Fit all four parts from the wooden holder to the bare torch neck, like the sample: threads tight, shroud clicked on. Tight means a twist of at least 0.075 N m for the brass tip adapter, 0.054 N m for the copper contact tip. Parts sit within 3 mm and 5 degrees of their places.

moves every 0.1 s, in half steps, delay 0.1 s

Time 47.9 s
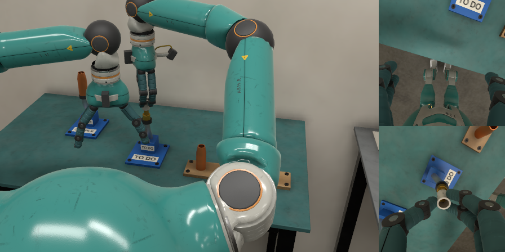C531 R475625492500600498530498405010t500486645i512514646m488512646e533572446 L460631454500600500600500505126t500575645i512426647m488426647e387585445

R500510500
R500512500
R500512500
R500510500
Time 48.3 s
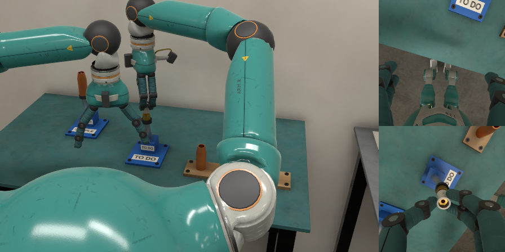C531 R475627492500600498530498405010t500486645i512514646m488512646e533573446 L460631454500600500600500505126t500575645i512426647m488426647e387585445

R500510500
R500508498
hold
hold
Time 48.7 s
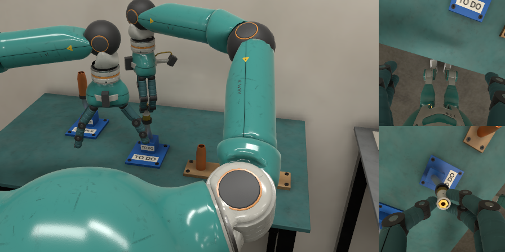C531 R475629492500600498530498405010t500485645i512514646m488512646e533574447 L460631454500600500600500505126t500575645i512426647m488426647e387585445

Rt500505498i500495498m500496498
R500502500t500502499i500498499m500498499
Rt500499500i500501500m500501500
Rt500498500i500502500m500502500
Rt500497500i500504500m500504500
Rt500496500i500505500m500505500
Rt500495500i500505500m500507500
Rt500497500
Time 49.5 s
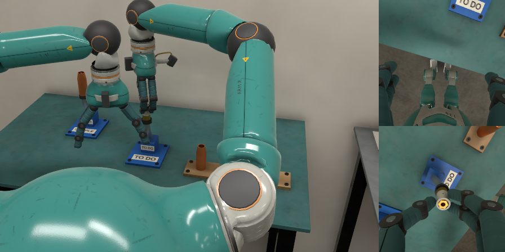C531 R475629492500600498530498405019t500481645i512518646m488516646e533574447 L460631454500600500600500505126t500575645i512426647m488426647e387585445

R500496500
R500484500
R500468500500498500500t500499500
R507452498500482500500
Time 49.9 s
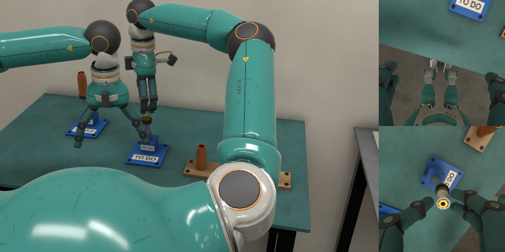C531 R475627492500600498530498405024t500479645i512521646m488520646e533573446 L460631454500600500600500505126t500575645i512426647m488426647e387585445

R520446493500464500500
R547468483502440500500
R571496472502422500500e579496480
R584516467500416500500
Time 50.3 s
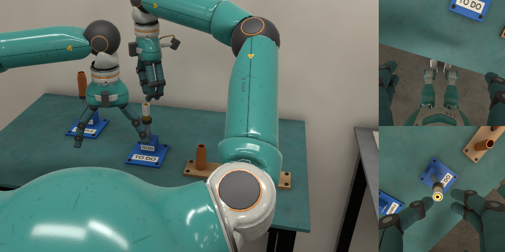C531 R482619490501600499560499420025t500478645i512521646m488521646e542571443 L460631454500600500600500505126t500575645i512426647m488426647e387585445

R585520465500414502500
R583524464500414502500
R585522465500414500500
R584522467500414500500e579522461
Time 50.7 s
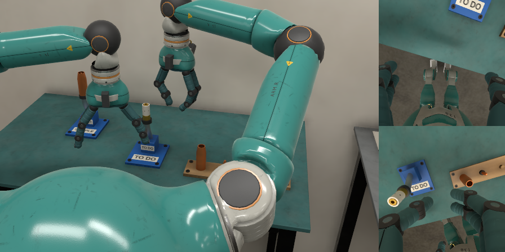C531 R500623482501600500596499471025t500478645i512521646m488521646e562576437 L460631454500600500600500505126t500575645i512426647m488426647e387585445

R582522466500414502500e576522457
R580528466500414502500e572528456
R577538469500412500500e566532456
R566556473500412500500e555532460
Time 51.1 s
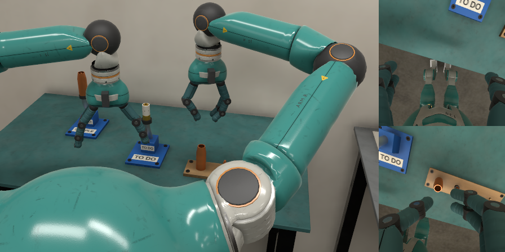C531 R518629475500600501594500534025t500478645i512521646m488521646e578581427 L460631454500600500600500505126t500575645i512426647m488426647e387585445

R552568480500414500500
R534572486498414500500
R518566492498416500500
R507552496500430502500
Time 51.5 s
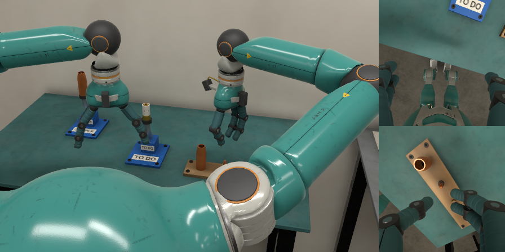C531 R528643471500600500555500583025t500478645i512521646m488521646e585588422 L460631454500600500600500505126t500575645i512426647m488426647e387585445

R502538499500450502500
R500520500500474500500
hold
hold
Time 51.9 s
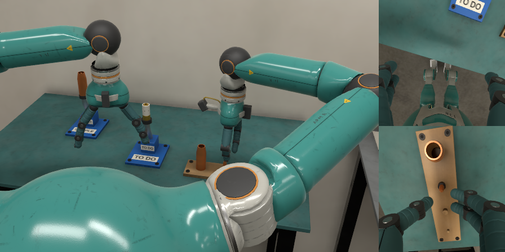C531 R528650471500600500527500596025t500478645i512521646m488521646e586590423 L460631454500600500600500505126t500575645i512426647m488426647e387585445

R500500500500500500500
hold
R500502500t500503500i500497500m500497500
R500514498t500504500i500496500m500496500
R499528498i500496500
R499534498t500504500i500496500m500496500e500502502
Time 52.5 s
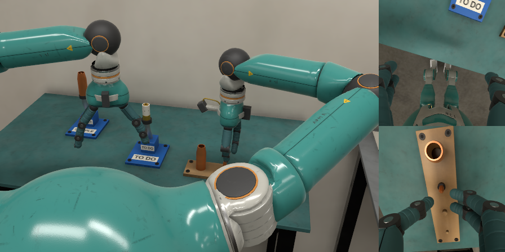C531 R528652471500600500527500596020t500481645i512518646m488518646e586591423 L460631454500600500600500505126t500575645i512426647m488426647e387585445

R499530498t500501500i500499500m500499500
R500522500t500504499i500497499m500497499
R500518500t500501500i500499500m500499500
R500512500t500504499i500497499m500497499
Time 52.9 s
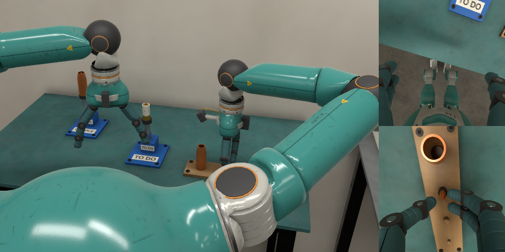C531 R528658471500600500527500596014t500484645i512515646m488515646e586592423 L460631454500600500600500505126t500575645i512426647m488426647e387585445

R500506500t500499500i500501500m500501500
R500502500t500504499i500497499m500497499
Rt500499501i500500501m500501501
Rt500504499i500497499m500497499
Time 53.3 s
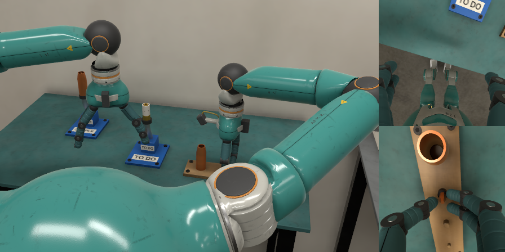C531 R528659471500600500527500596010t500487644i512514646m488514645e586592423 L460631454500600500600500505126t500575645i512426647m488426647e387585445

Rt500507498i500495499m500495499
Rt500505501i500495500m500500501
Rt500504501i500492497
Rt500504501i500492497
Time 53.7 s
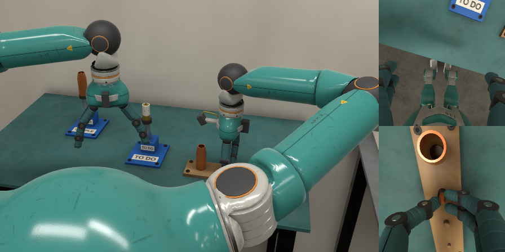C531 R528659471500600500527500596004t500490645i512511646m488513646e586592423 L460631454500600500600500505126t500575645i512426647m488426647e387585445

Rt500504501
Rt500506500
Rt500507498
Rt500507496
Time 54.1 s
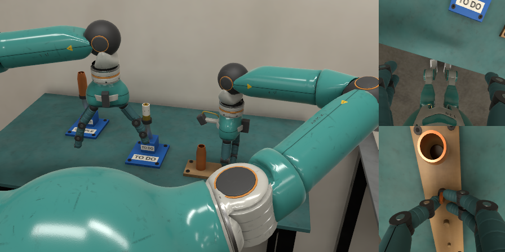C531 R528659471500600500527500596003t500492647i512510645m488514647e586592423 L460631454500600500600500505126t500575645i512426647m488426647e387585445

Rt500505496
hold
hold
hold
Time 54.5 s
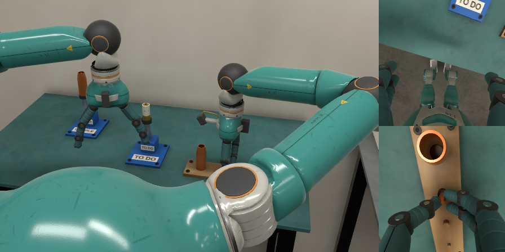C531 R528659471500600500527500596003t500492645i512510645m488514647e586592423 L460631454500600500600500505126t500575645i512426647m488426647e387585445

R500490500
R500480500
R500462500
R500446500500498500500
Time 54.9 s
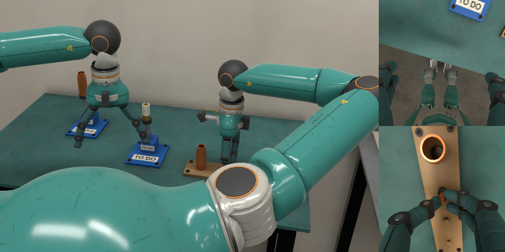C531 R528655471500600500527500596003t500492645i512510645m488514647e586591423 L460631454500600500600500505126t500575645i512426647m488426647e387585445

R497426503500492500500
R493410504500484500500
R481404510500474500500e479470511
R468406515498466500500e466464523
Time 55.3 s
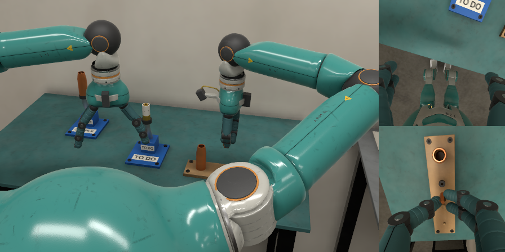C531 R526637472500600500516500599003t500492645i512510645m488514647e584586423 L460631454500600500600500505126t500575645i512426647m488426647e387585445

R447418522498464500500
R431434531500462500500
R417454536500462500500
R410468540500462500500
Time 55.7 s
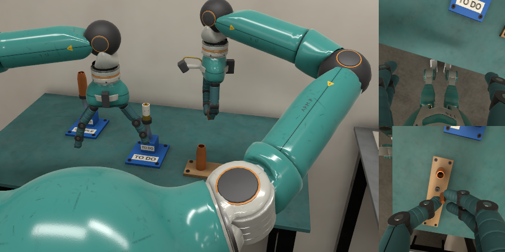C531 R512622477500600500488500599003t500492645i512510645m488514647e571580433 L460631454500600500600500505126t500575645i512426647m488426647e387585445

R406478541502464500500
R406484541502464500500e411488547
R406488541502462500500e408490540
R408490540502462500500
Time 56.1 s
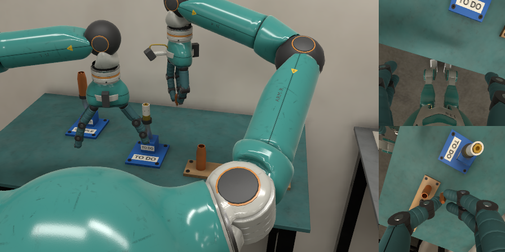C531 R492618486500600500461501592003t500492645i512510645m488514647e551578444 L460631454500600500600500505126t500575645i512426647m488426647e387585445

R422498533502462500500
R438508526500464500500
R458512519500472500500
R472510512502480500500
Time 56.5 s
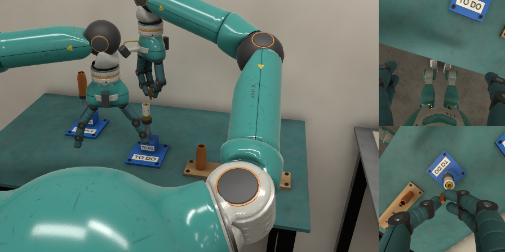C531 R478618492501600499439501579003t500492645i512510645m488514647e536580449 L460631454500600500600500505126t500575645i512426647m488426647e387585445

R488504505501488502500
hold
R500500500
hold
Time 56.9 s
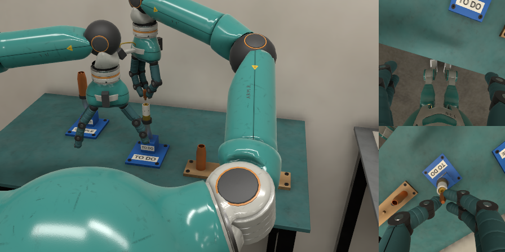C531 R477619493500600500435500576003t500492645i512510645m488514647e535581450 L460631454500600500600500505126t500575645i512426647m488426647e387585445

hold
R502504500501500502500
R502506499501500504500
R502508499499500506500
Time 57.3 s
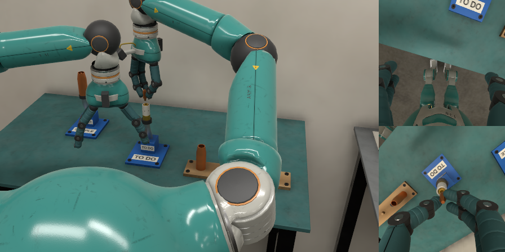C531 R477620492498600500435499576003t500492645i512510645m488514647e537581450 L460631454500600500600500505126t500575645i512426647m488426647e387585445

R500508498499500506500
R502508500
R501508502
R501508502
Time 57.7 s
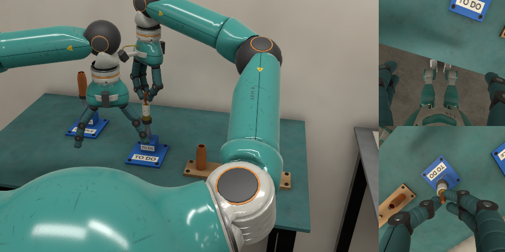C531 R477621493496600499435498576003t500492645i512510645m488514647e538582450 L460631454500600500600500505126t500575645i512426647m488426647e387585445

R501506502
R502506500
R500506500
R500506500
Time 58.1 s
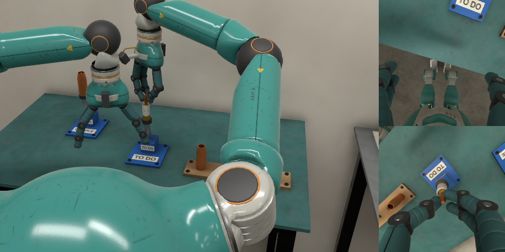C531 R477623493496600500435497576003t500492645i512510645m488514647e539583450 L460631454500600500600500505126t500575645i512426647m488426647e387585445

R500506500
hold
R500504500
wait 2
R500504498499526498500
R501502496499558498500
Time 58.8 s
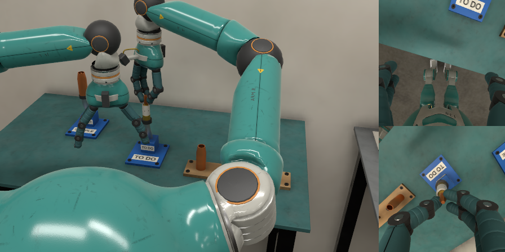C531 R477623493496600500437497577002t500493645i512510645m488514647e539583450 L460631454500600500600500505126t500575645i512426647m488426647e387585445

R501502494499586496500e502482492
R499500494499606496500
R499500494499616498500
R498500493497618497500e494482492
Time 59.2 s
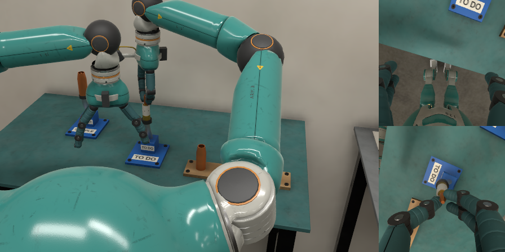C531 R477623492498600501498499600002t500492645i512510645m488514647e539580448 L460631454500600500600500505126t500575645i512426647m488426647e387585445

R497498495497618497500
R495498495497616497500
R495498497498616500500e492480492
R495498497500618500500
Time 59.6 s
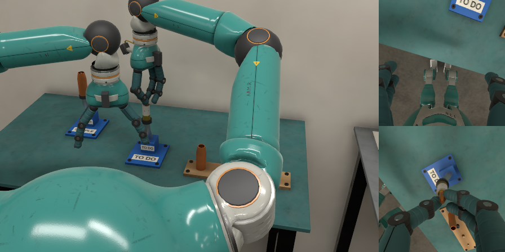C531 R476623490500600500574500567003t500492645i512510645m488514647e537576447 L460631454500600500600500505126t500575645i512426647m488426647e387585445

R494498499500618500500
R494500501498616500500
R494500501498616500500e488480491
R495498503500618498500
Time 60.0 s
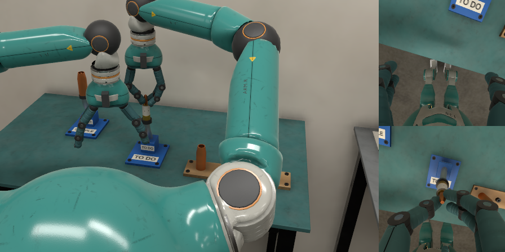C531 R475623490500600500599500487003t500492645i512510645m488514647e535572445 L460631454500600500600500505126t500575645i512426647m488426647e387585445

R495498503500618498500
R497500505500616500500
R499500506500616500500e486480490
R499498506500616500500
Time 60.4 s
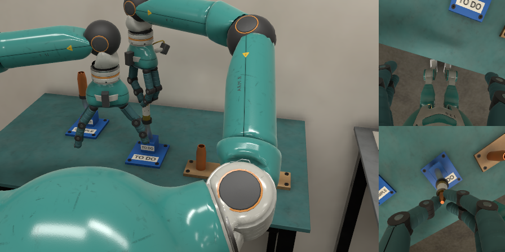C531 R474623491500600500554500416003t500492645i512510645m488514647e532568444 L460631454500600500600500505126t500575645i512426647m488426647e387585445

R501498506500618500500
R501500506498618500500
R503500505498616500500e482480488
R505498505500616498500
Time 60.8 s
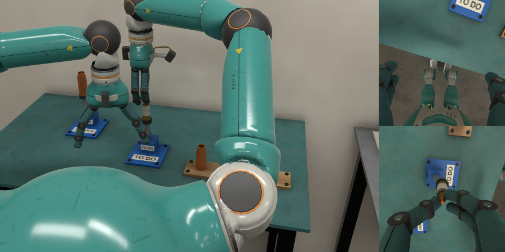C531 R474623493500600500471500404003t500492645i512510645m488514647e529565442 L460631454500600500600500505126t500575645i512426647m488426647e387585445

R505498503500618498500e494490492
R505500503500616500500
R508498502500616500500e504498499
R506498499500616500500e505496497
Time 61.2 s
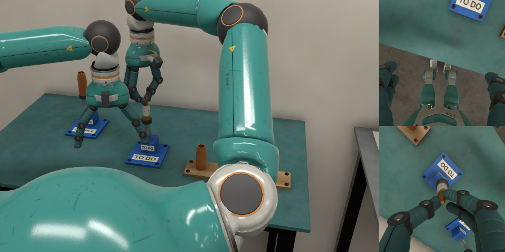C531 R475623493500600500409500459003t500492645i512510645m488514647e528563440 L460631454500600500600500505126t500575645i512426647m488426647e387585445

R506496499498618500500
R507494498498610500500
R503494497500568500500
R500494498500526500500
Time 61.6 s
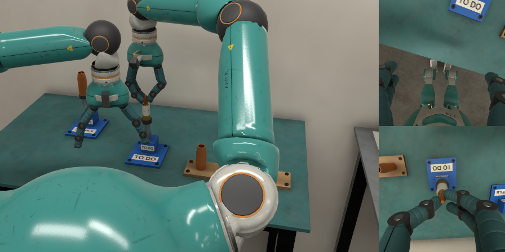C531 R476623493500600500407500537003t500492645i512510645m488514647e527561439 L460631454500600500600500505126t500575645i512426647m488426647e387585445

R500496500
hold
Rt500501500i500495498
R500498500500496500500t500501500i500498499
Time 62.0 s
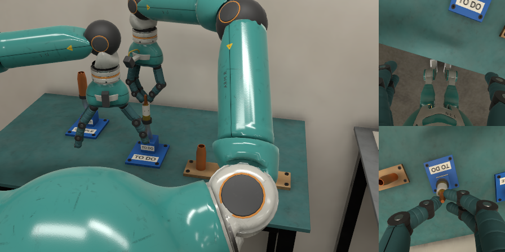C531 R476623493500600500409500542003t500492645i512510645m488514647e527561439 L460631454500600500600500505126t500575645i512426647m488426647e387585445

R500498500500488500500t500499500i500501500m500501500
R500500500500474500500t500498499i500502500m500503500
R498500500500456500500t500497499i500504500m500504500
R496500501500426500500t500497500
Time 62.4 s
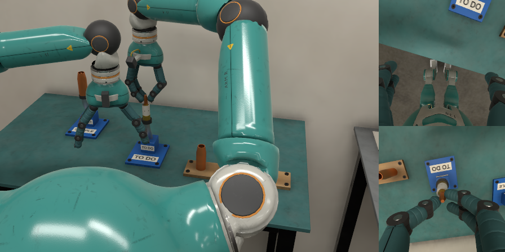C531 R476622493500600500403500524008t500489645i512512646m488516647e528562439 L460631454500600500600500505126t500575645i512426647m488426647e387585445

R494500501502396500500m500501500
R494502499500384502500t500495500m500499500
R493502496500380500500t500496500i500501501e508516510
R495502497500380500500t500496500e506514508
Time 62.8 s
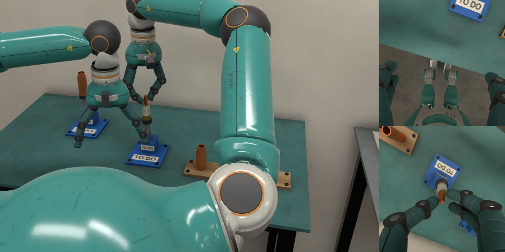C531 R475623493500600500416500446014t500485645i512515646m488517647e530565442 L460631454500600500600500505126t500575645i512426647m488426647e387585445

R495500495500380500500
R497500495500380500500
R499500494500380502500
R499500494500380502500
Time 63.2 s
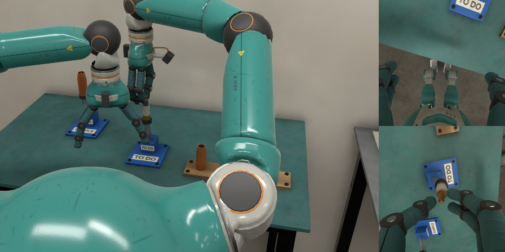C531 R474622492500600500489500401016t500483645i512516647m488516647e532569444 L460631454500600500600500505126t500575645i512426647m488426647e387585445

R499500494502380500500e511512507
R501500494502380500500
R503500495500380500500
R505502497500380500500
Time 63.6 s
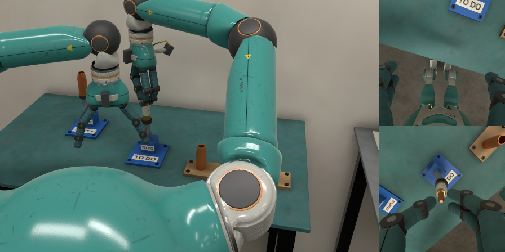C531 R475622491500600500570500429016t500483645i512516647m488516647e534573446 L460631454500600500600500505126t500575645i512426647m488426647e387585445

R504500499500380502500
R505500497500382502500e509512504
R504500499502382500500
R506500499502380500500
